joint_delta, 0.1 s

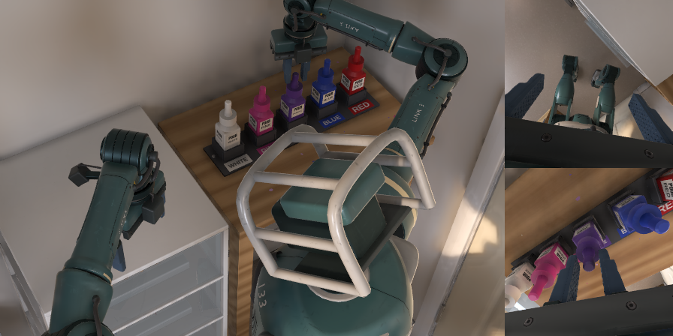R joints 23 109 -14 98 -72 98 -127, 326 -531 152, -1 -1 -100, -77 -64 1, 26. L joints 137 24 -97 98 -46 97 -106, 348 58 274, 0 0 -100, 0 -100 0, 110. Torso joints 265. Base. Camera -120 653 1336, 27 -59 -77, -89 -45 3

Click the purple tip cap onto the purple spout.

R499500501499501501500524 L500500500501500499500500 B500500500
